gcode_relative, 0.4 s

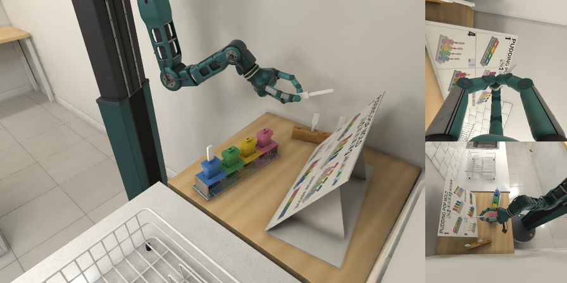R 577 -79 1139, 93 -33 -18, 4 -38 92, 5, tips 0 -9 151, 7 4 151, -13 8 153. Base. Camera 599 -906 1549, -28 76 -59, 95 32 -5

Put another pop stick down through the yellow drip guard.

G91 G1 X-26.3 Y-23.8 Z4.2 A29.3 B5.4 C-17.9 S0.0
